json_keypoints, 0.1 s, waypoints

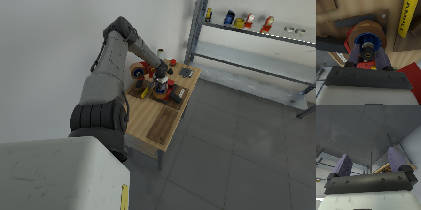R 596 -165 423, 7 10 -99, -98 -16 -8, 94. L 228 729 104, 0 0 -100, -64 76 0, 43. Base. Head 86 54. Camera 165 73 788, 4 58 -81, 100 -7 0
{"right": {"points": [588.3, -176.4, 541.8, 652.4, -155.8, 427.3, 540.3, -174.1, 418.0]}, "left": {"points": [227.3, 728.6, 223.5, 207.2, 753.1, 103.6, 248.0, 704.7, 103.5]}, "base": [0.0, 0.0, 0.000], "head": [1.500, 0.949]}

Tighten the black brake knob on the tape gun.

{"left": {"points": [227.3, 728.3, 223.7, 207.5, 752.9, 103.6, 248.0, 704.1, 103.7]}, "base": [-0.2, 0.1, 0.000], "head": [1.489, 0.950]}
